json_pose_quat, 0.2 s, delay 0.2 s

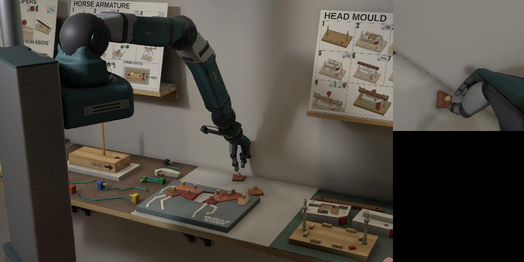R 677 222 55, 0 0 -100, 95 32 0, 10, tips 15 29 124, 15 65 125, 6 44 74. Camera -473 -1338 820, 50 80 -31, 84 -54 -2
{"arm": {"position": [0.677, 0.222, 0.055], "rotation": [0.001, -0.585, -0.811, 0.002], "gripper": 0.010, "thumb": [0.015, 0.029, 0.124], "index": [0.015, 0.065, 0.125], "middle": [0.006, 0.044, 0.074]}}

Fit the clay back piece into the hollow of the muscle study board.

{"arm": {"position": [0.682, 0.231, 0.036], "rotation": [0.001, -0.581, -0.814, 0.002], "thumb": [0.015, 0.030, 0.124], "index": [0.015, 0.064, 0.125], "middle": [0.006, 0.043, 0.074]}}
